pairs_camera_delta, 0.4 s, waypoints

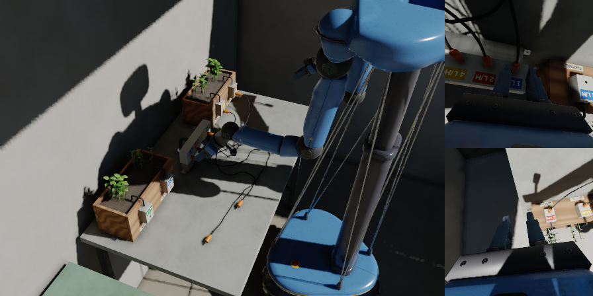R 387 -379 2213, -66 35 67, -38 61 -69, 30. L -97 32 1847, -58 45 68, -35 62 -70, 30. Base. Camera 1350, 1 -75 -66

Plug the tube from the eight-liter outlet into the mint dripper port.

R: position x=+0 y=+0 z=+0 rotation rx=+0.0 ry=+0.0 rz=+0.1 | L: position x=+24 y=+64 z=-99 rotation rx=+0.6 ry=-21.6 rz=-13.6
